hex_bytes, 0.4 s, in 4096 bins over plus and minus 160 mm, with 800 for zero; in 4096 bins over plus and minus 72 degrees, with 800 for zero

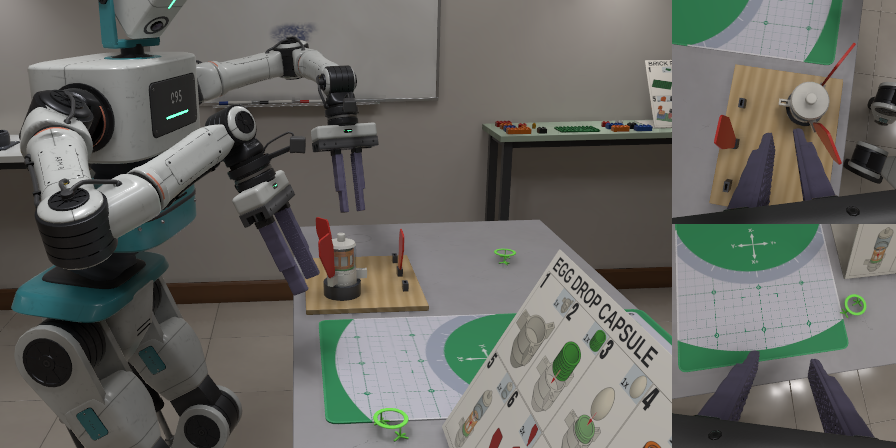R -56 423 1103, 41 91 -9, -23 0 -97, 60. L 27 410 1478, 10 95 -29, -94 -1 -34, 24. Base. Camera 589, 0 29 96, 100 1 0

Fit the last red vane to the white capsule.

80080080080080080088782845E8F278487E951D07800800800
